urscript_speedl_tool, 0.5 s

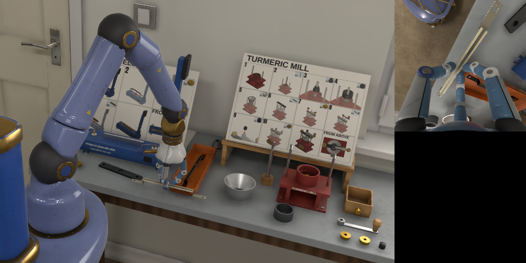R -12 895 1320, -1 100 1, 29 -1 96, 14, tips 0 -18 147, 12 7 146, -10 7 146. Base. Camera 947, 4 47 88, 100 -9 0

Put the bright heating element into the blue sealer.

speedl(in_tool([0.042, 0.033, -0.040, 0.00, 0.00, 0.00]), a=5)
rq_move(235)
set_thumb([0.000, 0.000, 0.000])
set_index([0.000, 0.000, 0.000])
set_middle([0.000, 0.000, 0.000])
set_base([0.000, 0.000, 0.000])
